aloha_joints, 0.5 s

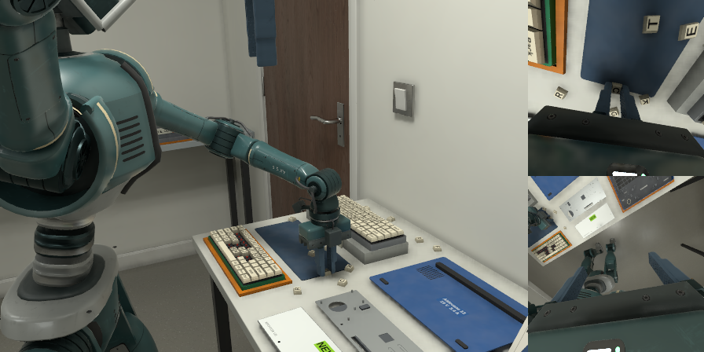R joints 161 49 -121 101 -43 109 -133, 330 -254 552, 0 0 -100, 0 -100 0, 110. L joints 55 30 -78 79 -118 78 -22, 487 162 16, 0 0 -100, 94 33 0, 17. Torso joints 473. Base. Camera 275 -852 599, 8 94 -32, 99 -10 -6
[0.964, 0.531, -1.360, 1.385, -2.066, 1.369, -0.382, 0.15, 2.811, 0.850, -2.109, 1.760, -0.746, 1.894, -2.315, 1.00, 0.473, 0.000, 0.000, 0.000]

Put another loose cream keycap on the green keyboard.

[0.946, 0.798, -1.338, 1.771, -2.041, 1.433, -0.301, 0.08, 2.810, 0.850, -2.109, 1.759, -0.746, 1.895, -2.315, 1.00, 0.473, 0.000, 0.000, 0.000]
